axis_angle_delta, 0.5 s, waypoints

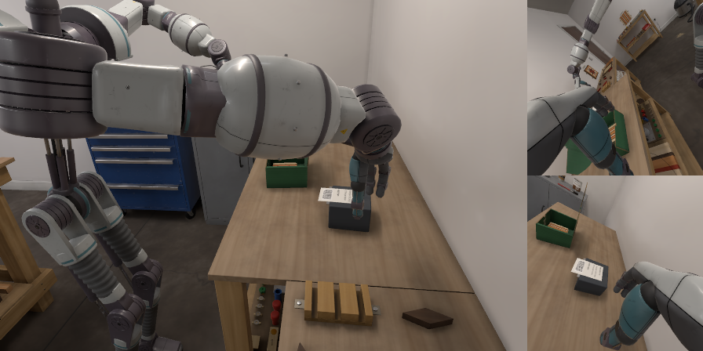R 843 -184 171, 0 0 -100, 43 91 1, 84, tips 22 6 154, 30 110 155, 6 111 155. L 411 395 213, 30 -9 -95, -21 96 -16, 119, tips 21 14 152, 30 -130 153, 6 -130 154. Base. Camera 730 -835 559, -16 88 -45, 99 15 -6

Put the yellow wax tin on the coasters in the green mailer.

right position: -0.1 0.1 0.1; gripper: 8.4; thumb: 0.0 -0.1 0.0; index: 0.0 0.0 0.0; middle: 0.0 0.0 0.0
left position: 0.0 0.0 0.0; rotation: -0.73 -0.03 -0.68 0.3; thumb: 0.0 0.0 0.0; index: 0.0 0.0 0.0; middle: 0.0 0.0 0.0
base: 0.4 -1.8 0.0
